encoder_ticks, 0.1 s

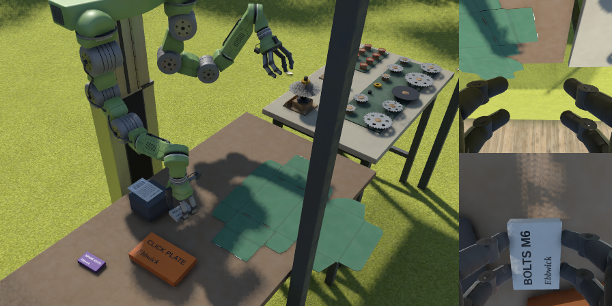R joints 7 -15 62 59 52 -136 52, 483 -245 848, -1 1 -100, 99 -15 -1, 44, tips 18 -30 146, 18 30 146, -18 30 146, -18 -30 146. L joints 47 -23 80 89 99 -151 -54, 447 394 1135, 67 -8 -74, 9 100 -2, 53, tips 18 34 147, 18 -34 146, -18 -34 146, -18 34 146. Torso joints 713. Base. Camera 1312 -980 2002, -50 60 -63, 76 64 1
2131,1875,2756,2724,2639,500,2645,44,18,-30,146,18,30,146,-18,30,146,-18,-30,146,2588,1792,2963,3065,3180,326,1431,53,18,34,147,18,-34,146,-18,-34,146,-18,34,146,713,0,0,2048

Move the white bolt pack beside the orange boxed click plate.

2166,1904,2727,2714,2616,520,2598,29,18,-17,142,18,11,141,-18,10,141,-18,-11,141,2588,1793,2962,3064,3179,327,1430,53,18,34,147,18,-35,147,-18,-35,147,-18,34,147,713,0,0,2048
